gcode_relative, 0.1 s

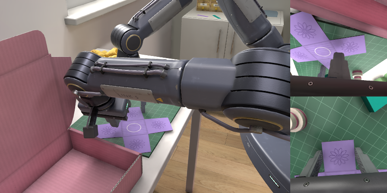R 515 -200 798, 0 0 -100, -100 -2 0, 65. L 565 -100 829, -19 -46 -87, 93 -37 0, 0. Base. Camera 553 465 1236, -11 -85 -51, -99 14 -2

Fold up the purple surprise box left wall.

T1 G91 G1 X-10.0 Y-1.5 Z0.0 A0.1 B0.0 C-4.1 S63.0
T2 G91 G1 X0.0 Y0.0 Z0.0 A0.0 B0.0 C0.0 S0.1
